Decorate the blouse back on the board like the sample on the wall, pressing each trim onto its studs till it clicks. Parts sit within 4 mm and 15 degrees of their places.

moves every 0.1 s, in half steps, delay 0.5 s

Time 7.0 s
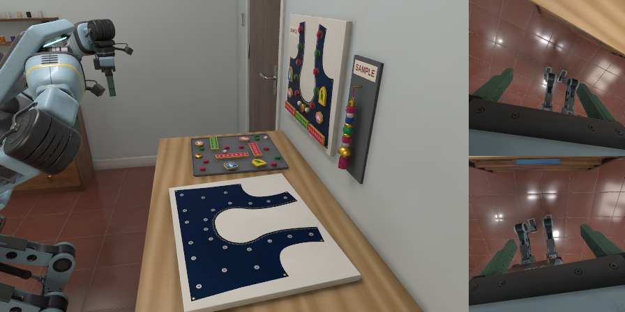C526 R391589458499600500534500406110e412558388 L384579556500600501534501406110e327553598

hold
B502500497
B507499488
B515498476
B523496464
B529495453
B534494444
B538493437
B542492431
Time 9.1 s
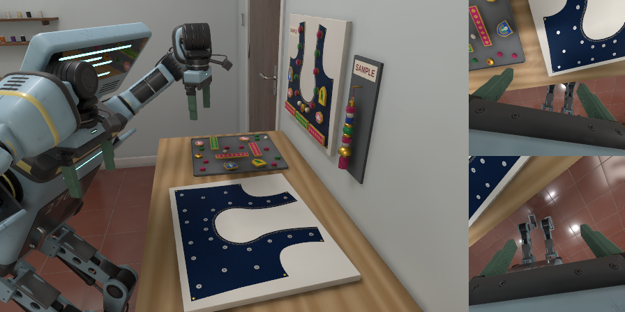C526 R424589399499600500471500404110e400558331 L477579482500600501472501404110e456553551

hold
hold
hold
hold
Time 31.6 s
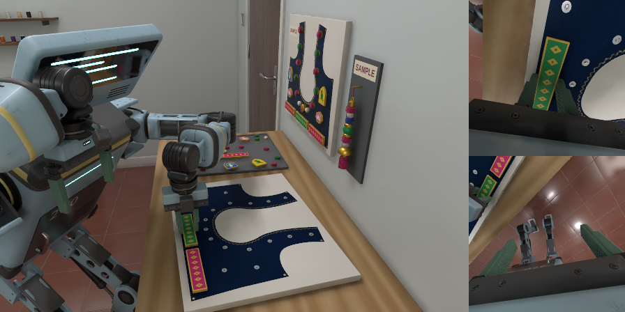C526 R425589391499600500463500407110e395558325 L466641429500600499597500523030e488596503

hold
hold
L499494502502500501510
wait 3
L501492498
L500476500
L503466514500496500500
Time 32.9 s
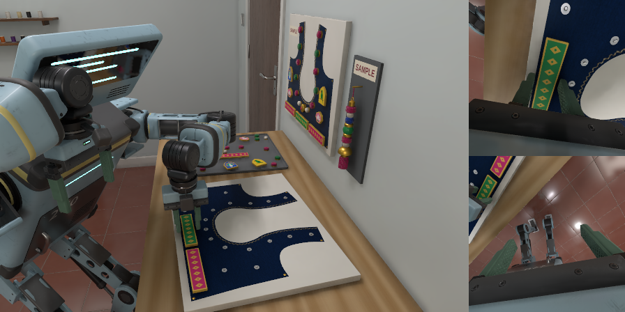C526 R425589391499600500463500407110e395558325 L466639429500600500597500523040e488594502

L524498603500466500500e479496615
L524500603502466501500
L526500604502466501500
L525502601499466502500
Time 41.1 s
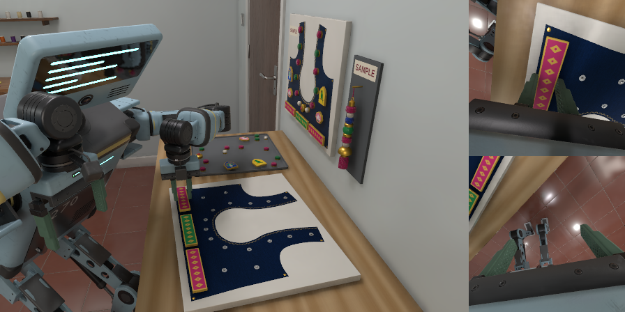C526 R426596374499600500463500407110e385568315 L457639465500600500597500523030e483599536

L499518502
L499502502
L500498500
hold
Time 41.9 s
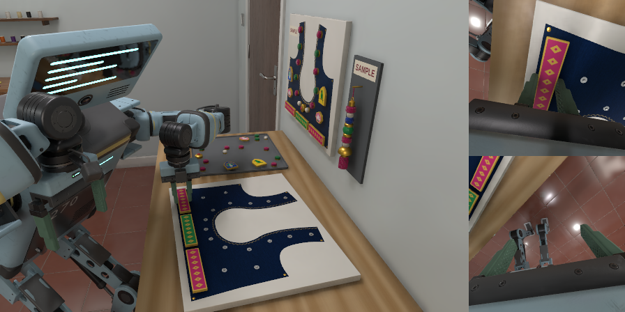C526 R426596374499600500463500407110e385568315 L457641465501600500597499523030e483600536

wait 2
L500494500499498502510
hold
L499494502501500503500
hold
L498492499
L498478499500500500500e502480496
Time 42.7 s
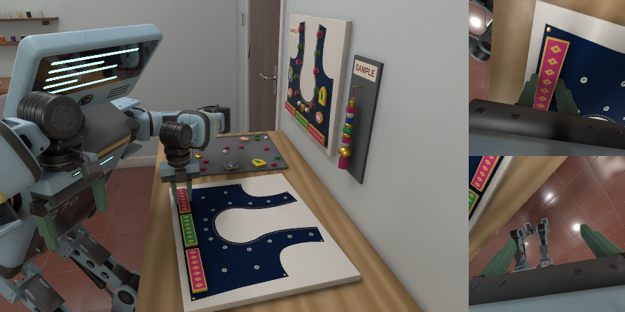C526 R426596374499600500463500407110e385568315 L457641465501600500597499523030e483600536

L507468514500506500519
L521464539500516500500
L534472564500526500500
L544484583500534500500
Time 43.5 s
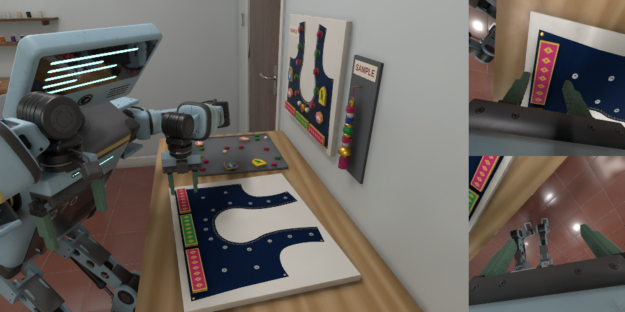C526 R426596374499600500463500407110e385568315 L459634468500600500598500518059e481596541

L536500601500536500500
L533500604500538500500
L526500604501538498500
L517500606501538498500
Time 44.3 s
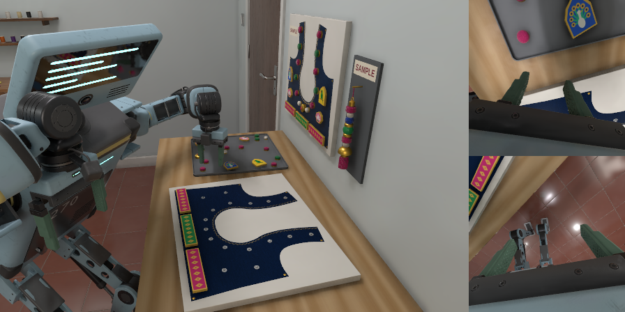C526 R426596374499600500463500407110e385568315 L479632514500600499592500461059e442593583

L470502604500538500500e407492511
L463508599500538500500e409498506
L458516597500538500500
L451520592502538501500
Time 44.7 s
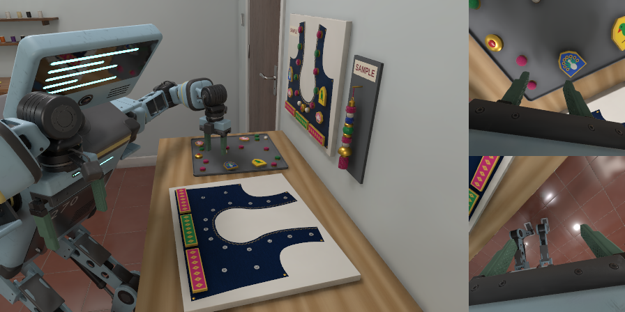C526 R426596374499600500463500407110e385568315 L480632534500600500580500439059e426590588

L451520586503536499500
L453518578500534500500e433506490
L460512566500530500500e450508490
L472506547500524500500e466506493
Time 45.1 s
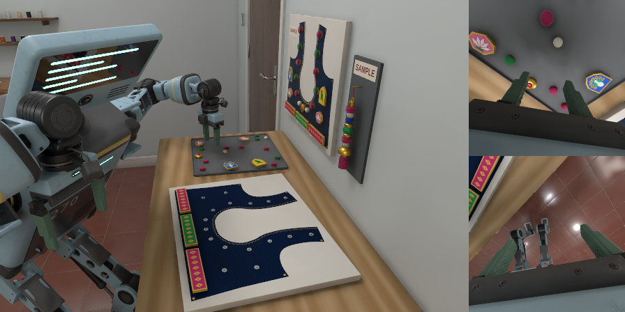C526 R426596374499600500463500407110e385568315 L474632557500600499560499420059e405588591

L483502525502514501500
L494500510502506501500
hold
hold
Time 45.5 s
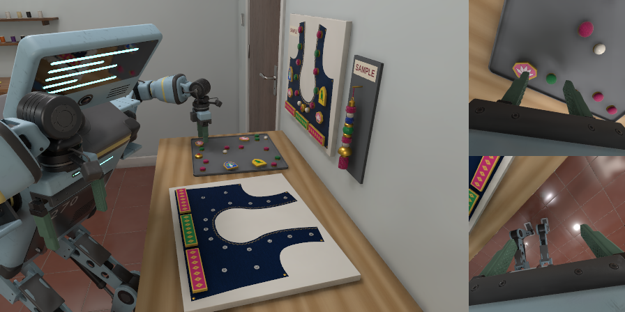C526 R426596374499600500463500407110e385568315 L463637578500600499533499406059e385589589

hold
L499518502
L497536501
L497538501
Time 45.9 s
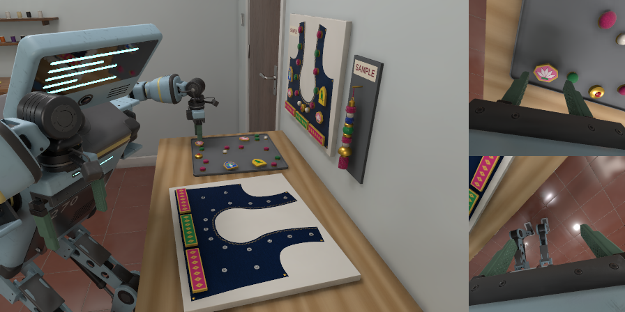C526 R426596374499600500463500407110e385568315 L460637583500600500524500403059e383589588

L500530500
L500520500
L500512500
hold
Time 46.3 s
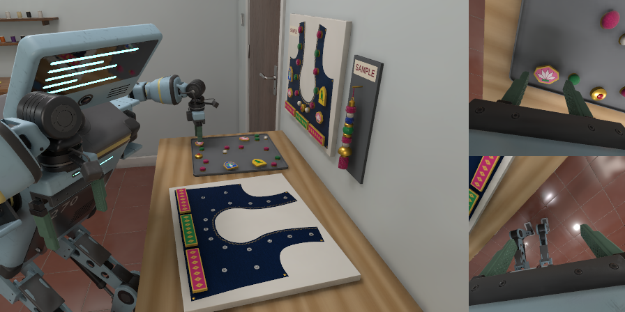C526 R426596374499600500463500407110e385568315 L459641584500600500524500403059e382589588

hold
L500498500500500500460
L500500500500500500460
L500500500500500500460
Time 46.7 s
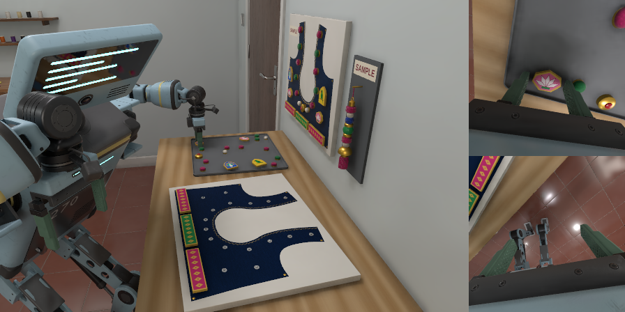C526 R426596374499600500463500407110e385568315 L459646584500600500524500403059e382590588

L500500500500500500490
L500498500500500500490
L500486500500500500490e500504500
L501468498e500502500
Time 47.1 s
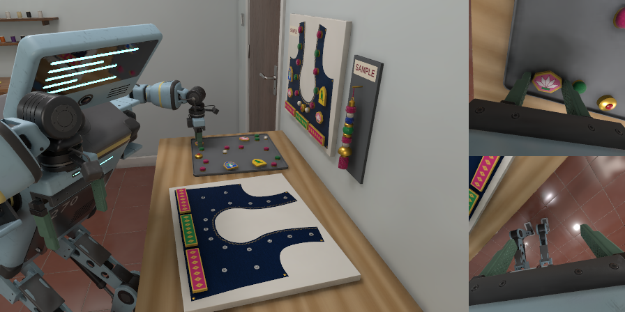C526 R426596374499600500463500407110e385568315 L459646584500600500524500403049e382590588

L502450486e502494501
L505440467e512492503
L511450437e524492505
L517468412e537496509
L520484400
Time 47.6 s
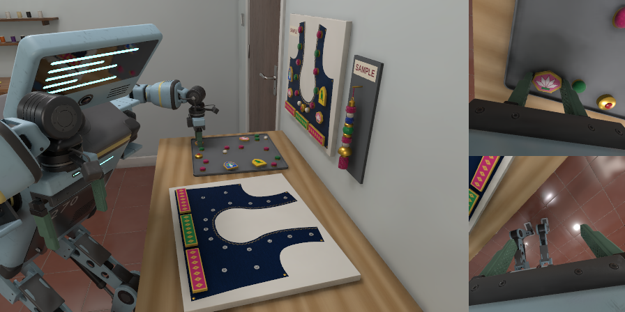C526 R426596374499600500463500407110e385568315 L459644584500600500524500403048e382590588

L519494395
L518500395
L518500395e577508508
L519500395
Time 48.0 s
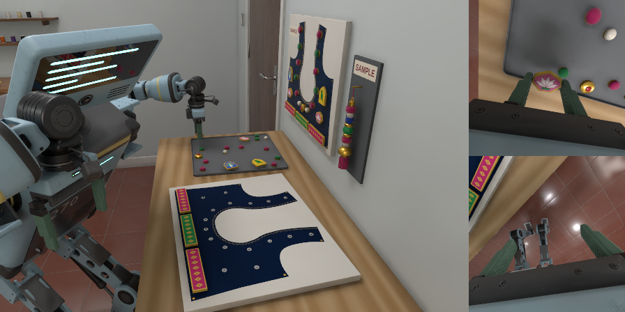C526 R426596374499600500463500407110e385568316 L460633576500600500524500403048e385588589

L519500395
L518500395
L518500393
L519500395
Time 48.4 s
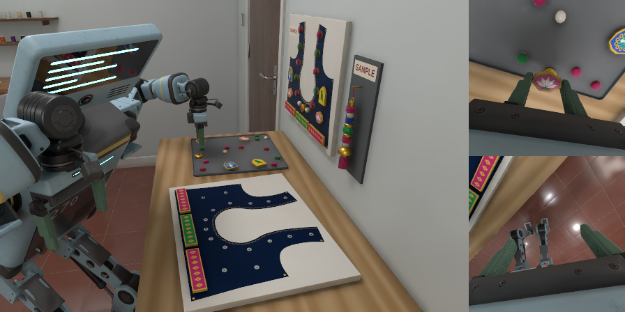C526 R426596374499600500463500407110e385568315 L464631553500600501524501403048e398587591

L519500397
L519500395
L518500395500502500500
L518500395e609514413
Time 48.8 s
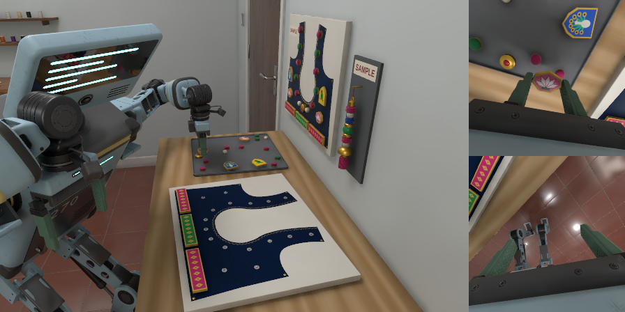C526 R426596374499600500463500407110e385568315 L468631527500600500524500403048e428590588

L518500395
L518500395
L518502395e574498401
L517500397e561484406
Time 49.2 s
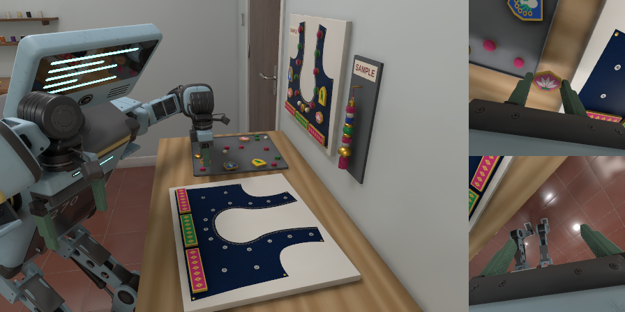C526 R426596374499600500463500407110e385568315 L472631507500600500524500403048e449594579

L517498397e549472408
L517498397e541468402
L519500395e534480397
L519502397e527494399
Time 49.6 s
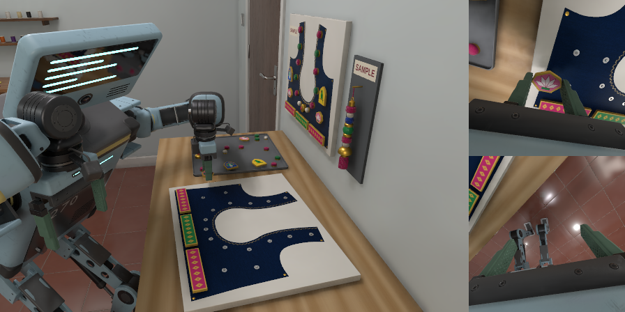C526 R426596374499600500463500407110e385568315 L476631483500600500523500403048e472598558

L517500397e520498400
L518498395e512494397
L517500397
L519502397
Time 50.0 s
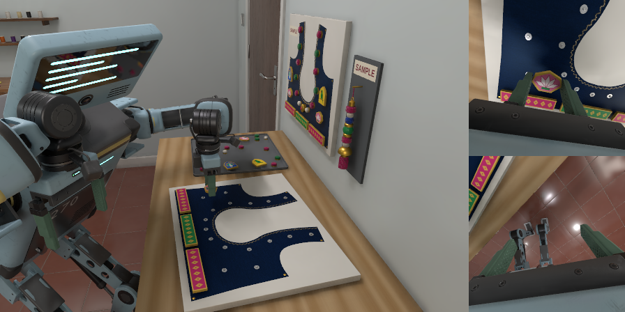C526 R426596374499600500463500407110e385568316 L479631460499600500523501403048e483592536

L519500395
L519500395
L518500399
L517500407
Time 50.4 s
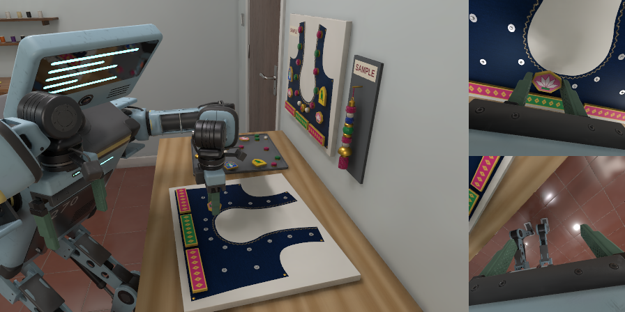C526 R426596374499600500463500407110e385568316 L483631437499600500523500403048e488591513

L515500417
L513500438
L509500458
L506500481
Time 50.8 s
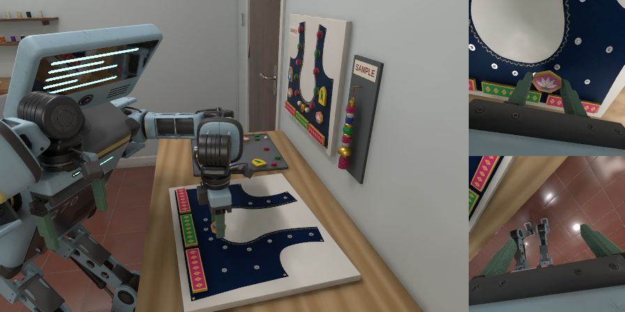C526 R426596374499600500463500407110e385568316 L487632411499600500523501403048e485589484

hold
hold
hold
L500522500500502500500
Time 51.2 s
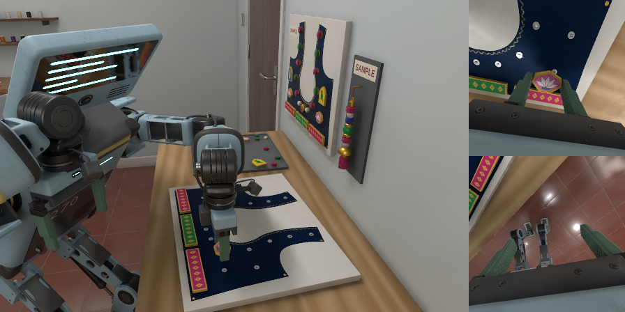C526 R426596374499600500463500407110e385568316 L489632396499600500523500403048e480588471

L500542500
L500542500
L502530501
L500522500
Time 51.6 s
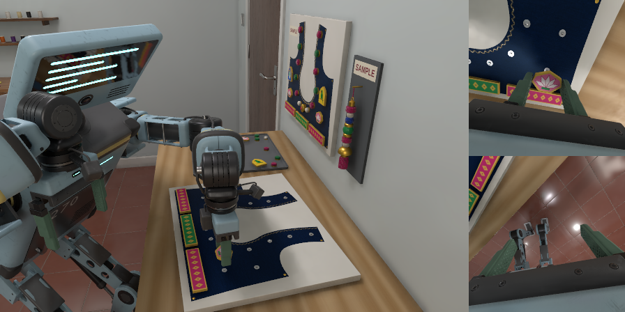C526 R426596374499600500463500407110e385568315 L490632393500600500523500403048e478588469

L500518500
L500520500
L502524501
L502528501
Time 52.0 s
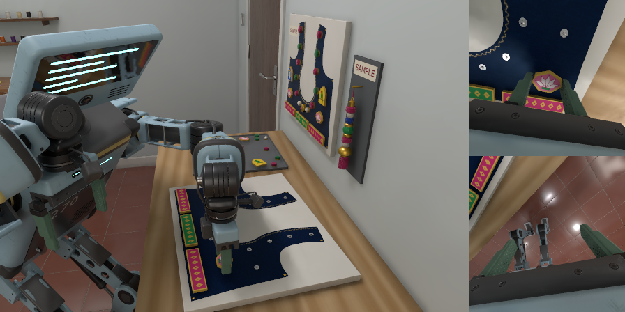C526 R426596374499600500463500407110e385568315 L490639393500600500522500402048e479592470

L502526501
L502510501
L502496501
L502492501
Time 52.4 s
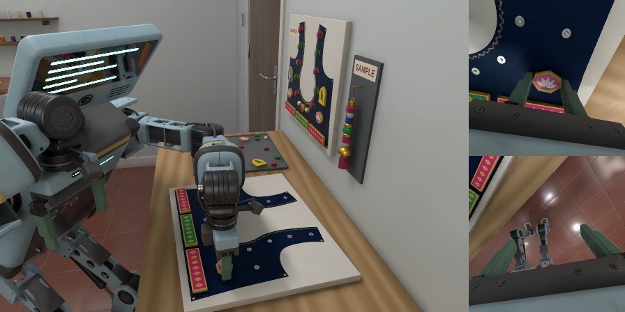C526 R426596375500600500463500407110e385568315 L490642393500600499522499403048e479594470

hold
hold
hold
L502492501501500498511
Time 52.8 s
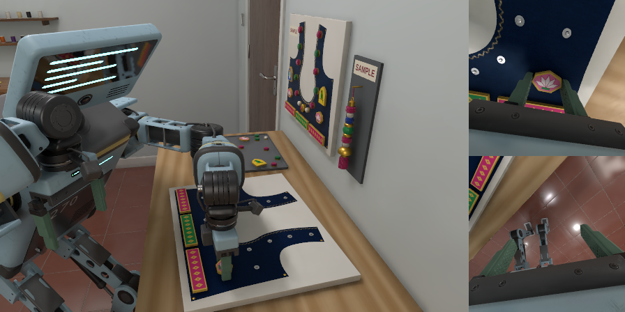C526 R426596375499600500463500407110e385568315 L490642393500600499522499402048e479594470

hold
hold
hold
L500498500
L500484500
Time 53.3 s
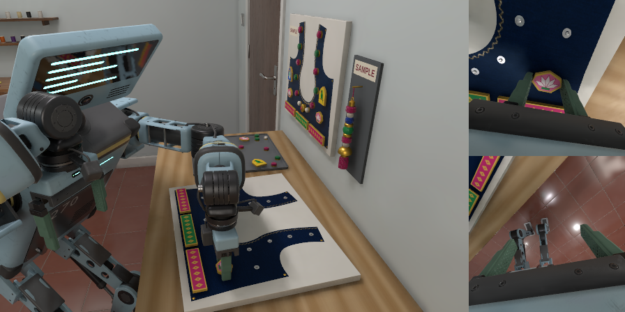C526 R426596374499600500463500407110e385568315 L490642393500600499522499402048e479594470

L499470502500498500497
L503462523500490500500
L510462550499480502500
L516474576499470502500
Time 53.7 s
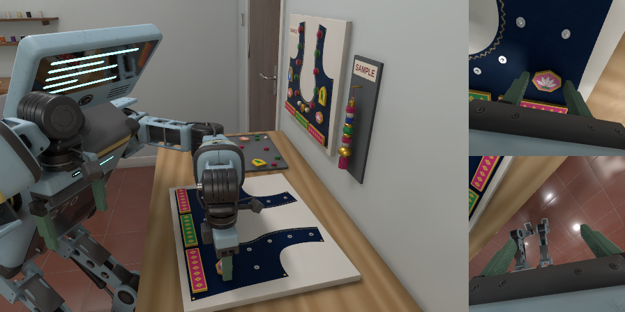C526 R426596374499600500463500407110e385568315 L490641393500600500522500402059e479593470

L520488593502466501500
L521496600502464501500
L521500600500464500500
L521500602500464500500
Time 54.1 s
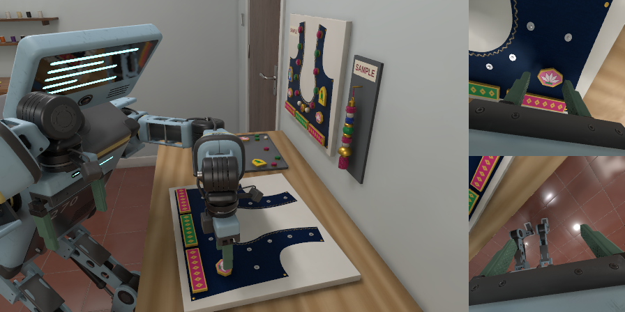C526 R426596374499600500463500407110e385568315 L491634397501600500527500404056e480590472

L521500600501464503500
L521500600501464503500e500500593
L521500600500464500500e494500597
L521500602500464500500e489498590
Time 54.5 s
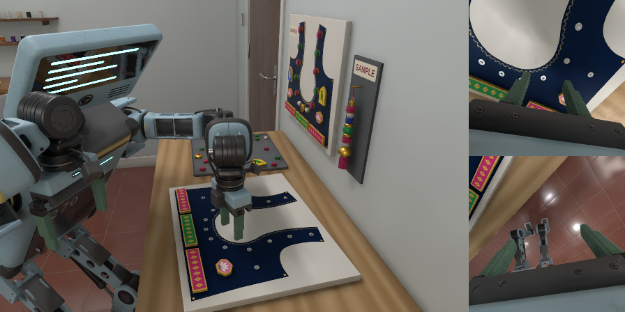C526 R426596374499600500463500407110e385568315 L496631420501600500555499416056e487590496

L521500602502464501500e483500588
L521500600500464500500
L521502600500464500500
L521498602502464501500
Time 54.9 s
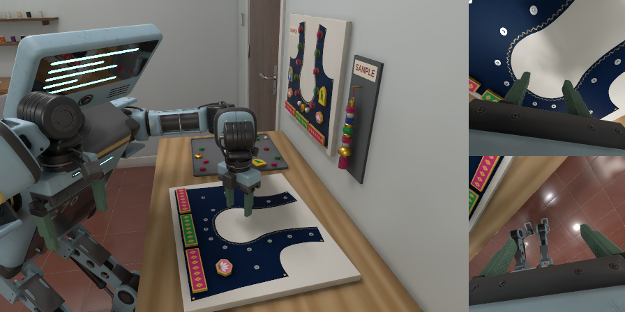C526 R426596374499600500463500407110e385568315 L500631440500600500573500432056e488591512

L521500602502464501500
L521500602500464500500
L521500600500464500500
L521500600500464500500
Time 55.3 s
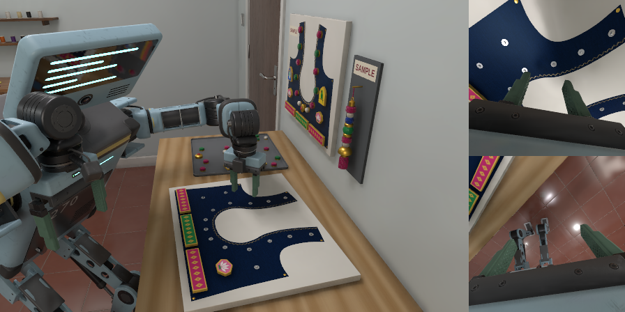C526 R426596374499600500463500407110e385568315 L505632462500600499589499455056e484591533

L521502600500466500500
L521506600502464501500
L521512600502464501500
L521518600500464500500
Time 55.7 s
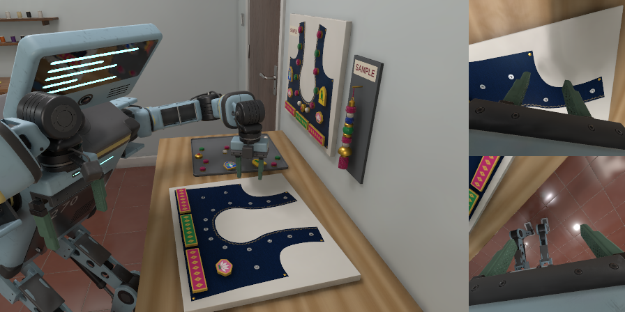C526 R426596374499600500463500407110e385568315 L510631485500600500598500482056e477592550

L520520599500464500500
L517518589500466500500
L515514578500468500500
L512510559500474500500
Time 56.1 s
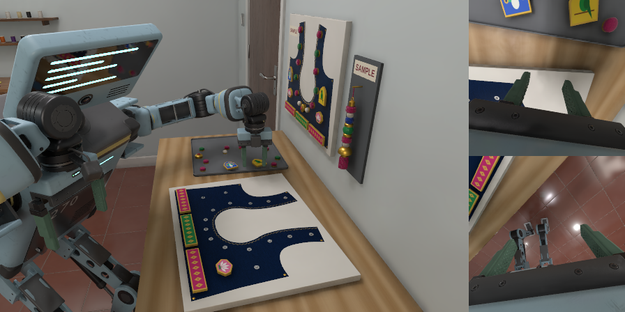C526 R426596374499600500463500407110e385568315 L515632506500600500600500509056e467593563

L509506541503482499500
L505500519503492499500
L500500504500498500500
L500500500
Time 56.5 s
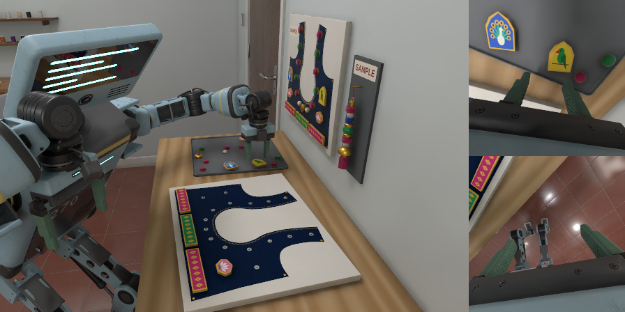C526 R426596374499600500463500407110e385568315 L519636527500600499593500536056e459595572

hold
L500502500
L498518499
L496534500
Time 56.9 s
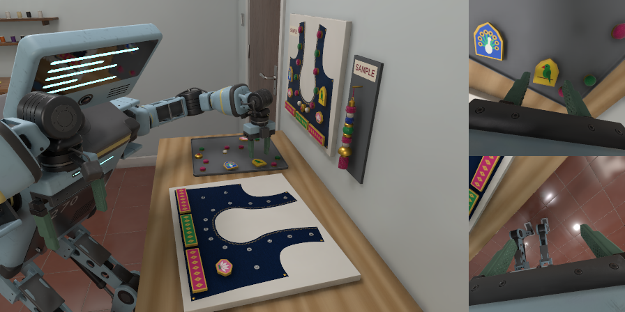C526 R426596374499600500463500407110e385568315 L521637535500600500589500546056e456595574

L497538501
L500532500e496496505
L500522500e500496500
L500508500500500500460
L500504500500500500460
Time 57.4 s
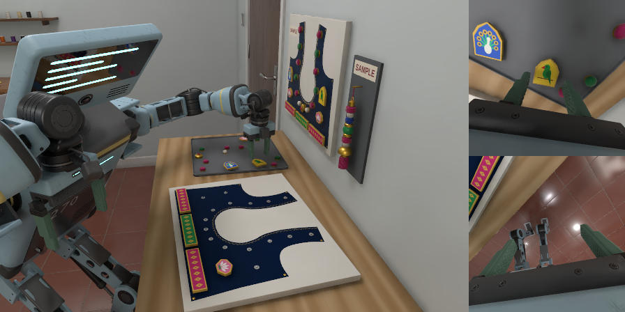C526 R426596374499600500463500407110e385568315 L521639535500600500589500546056e455595574

L500502500500500500460
L500502500500500500490
L500498500500500500490
L500486500500500500490
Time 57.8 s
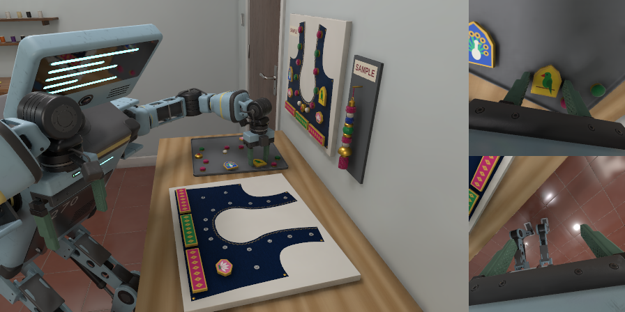C526 R426596374499600500463500407110e385568315 L521646535500600500589500546056e454595575

L499468497500502500500
L498448484500512500500
L497438464500524500500
L497448434500532500500
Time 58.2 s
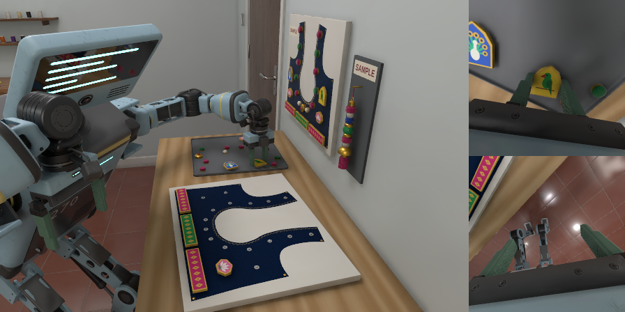C526 R426596374499600500463500407110e385568315 L521646535500600500589500546044e454596575

L497468408500536500500
L496484394500538500500
L496496390500538500500e548492451
L496500390500538500500
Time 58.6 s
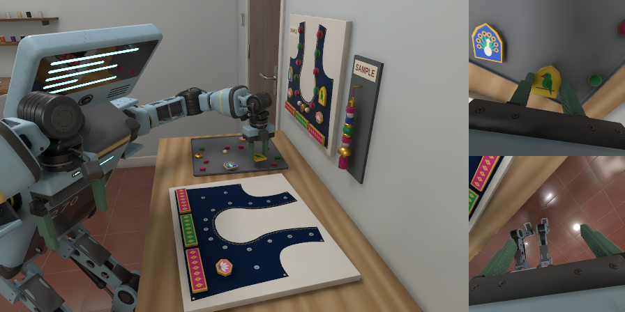C526 R426596374499600500463500407110e385568315 L520637532500600500592500540044e455595574

L495498392500538500500
L496500390500540500500
L496500390500540500500
L496500390500538500500
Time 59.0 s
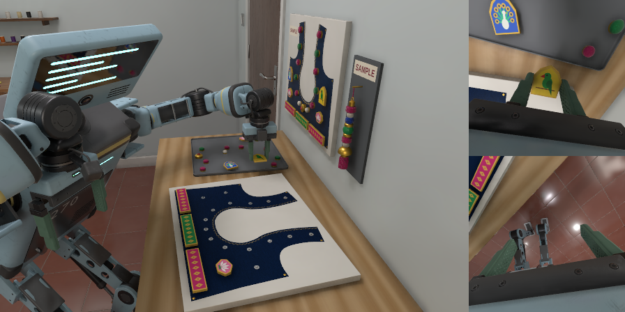C526 R426596374499600500463500407110e385568315 L519631512500600500599500513044e464593566

L495500392498538499500
L494500389498540499500e532492418
L496500390500538500500
L496500390500538500500
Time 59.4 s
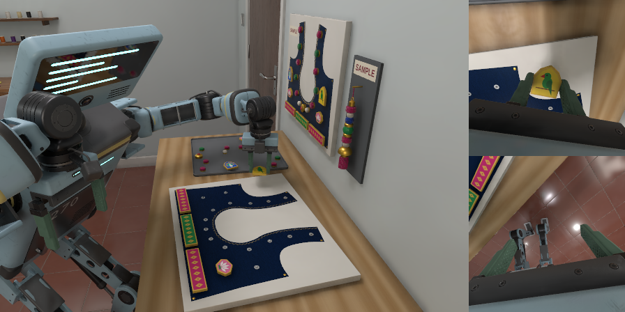C526 R426596374499600500463500407110e385568316 L518631484500600501598500479044e478592548

L495502392500538500500
L495500392498540499500
L495498392498540499500
L494498389498538499500
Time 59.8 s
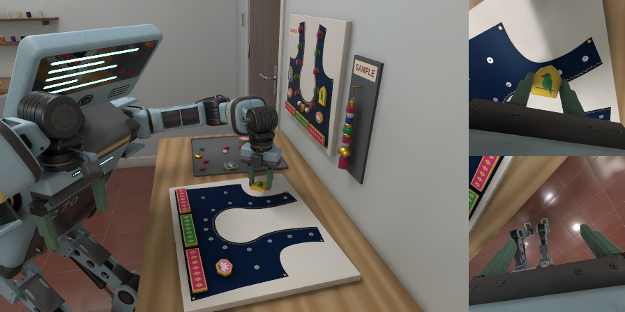C526 R426596374499600500463500407110e385568316 L517631463500600500589500454044e484592535

L496500390500538500500
L495500392501538498500
L494500394499538497500
L496500401498538499500
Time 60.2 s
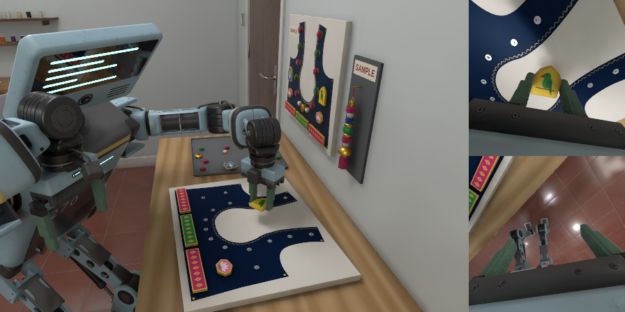C526 R426596374499600500463500407110e385568315 L515631439500600500571500430044e488591513

L497500414500534500500
L497498434500526500500
L499498456499520497500
L500500478
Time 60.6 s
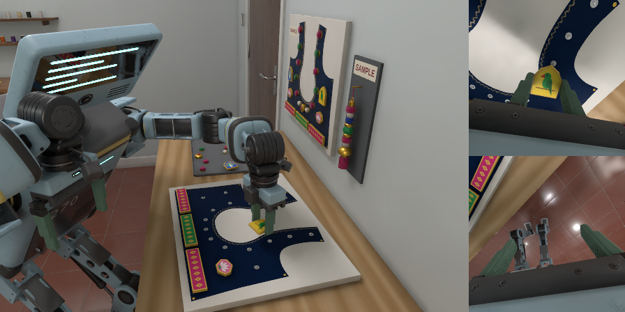C526 R426596374499600500463500407110e385568315 L514631414500600500548501412044e486589488

L502500494500502500500
hold
hold
L490506498
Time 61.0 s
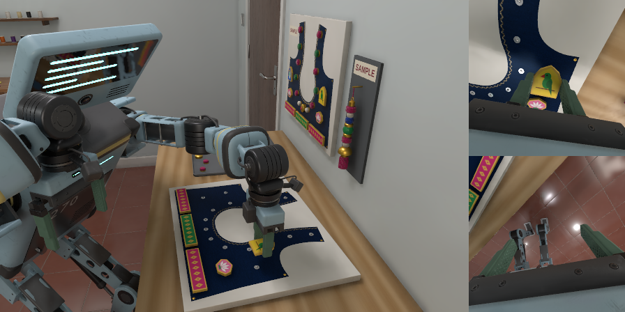C526 R426596374499600500463500407110e385568315 L513631397499600500526501403044e476587465

L482514497
L484528498500502500500
L488536497
L494534500
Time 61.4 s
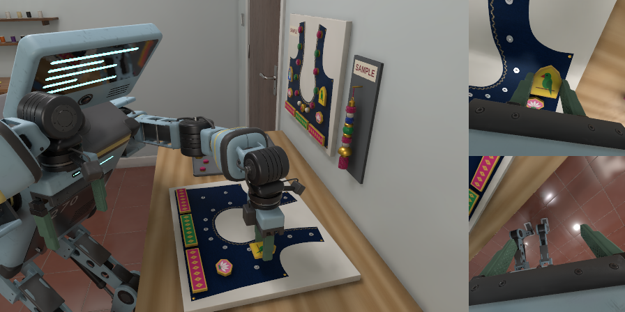C526 R426596374499600500463500407110e385568315 L513631396500600500523500403044e473586461

L497528501
L500520500
L500518500
L500520500
